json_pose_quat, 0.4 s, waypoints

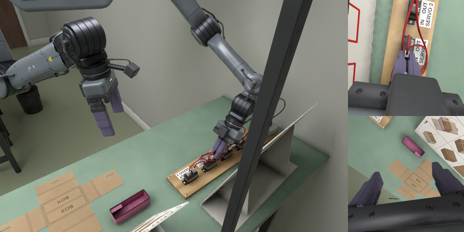R 375 78 339, 10 14 -99, 95 -32 5, 94. L 334 425 71, 18 -48 -86, -94 -35 1, 7. Base. Camera 878 81 708, -76 25 -60, 29 96 2
{"right": {"position": [0.375, 0.078, 0.339], "rotation": [0.028, -0.808, -0.583, -0.079], "gripper": 0.094}, "left": {"position": [0.334, 0.425, 0.071], "rotation": [0.153, 0.794, -0.548, 0.217], "gripper": 0.007}, "base": [0.000, 0.000, 0.000]}

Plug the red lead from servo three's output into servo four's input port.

{"right": {"position": [0.375, 0.078, 0.338], "rotation": [0.027, -0.809, -0.582, -0.078]}, "left": {"position": [0.332, 0.425, 0.062], "rotation": [0.151, 0.795, -0.547, 0.215], "gripper": 0.000}}
